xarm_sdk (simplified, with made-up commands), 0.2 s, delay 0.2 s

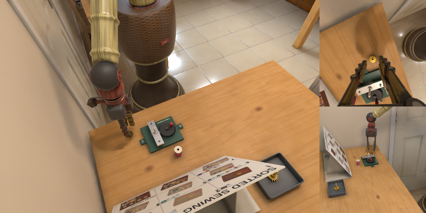R 587 -495 59, 0 0 -100, -81 59 0, 37. Camera 1016 -604 714, -52 32 -79, 62 78 -9
arm.set_servo_cartesian([587.3, -495.2, 59.1, 179.9, 0.3, -126.1])
arm.set_gripper_position(240)

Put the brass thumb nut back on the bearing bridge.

arm.set_servo_cartesian([586.9, -495.1, 52.8, 180.0, -0.1, -123.6])
